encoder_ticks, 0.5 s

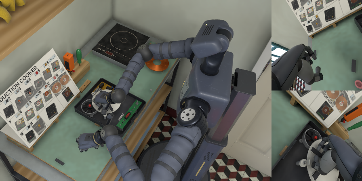R joints 62 7 -90 88 27 -97 96, 522 23 875, -3 -10 -99, 96 -29 0, 7, tips 17 32 106, 18 63 108, 6 45 63, -10 42 56, -22 42 51. L joints 58 73 -73 122 43 -63 62, 491 311 962, 0 0 -100, -100 -7 0, 14, tips 18 -26 107, 17 -67 108, 6 -44 74, -10 -40 66, -21 -39 59. Torso joints 756. Base. Camera 209 910 2253, 9 -61 -79, -96 -25 8
2757,2126,1022,3047,2350,948,3141,7,17,32,106,18,63,108,6,45,63,-10,42,56,-22,42,51,2705,2883,1217,3440,2533,1336,2756,14,18,-26,107,17,-67,108,6,-44,74,-10,-40,66,-21,-39,59,756,0,0,2048

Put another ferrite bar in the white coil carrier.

2759,2128,1025,3040,2352,955,3133,6,17,32,106,18,61,107,6,45,64,-10,41,56,-22,42,52,2705,2883,1217,3439,2533,1336,2756,14,17,-26,107,18,-67,108,6,-44,74,-10,-40,66,-21,-39,60,756,0,0,2048
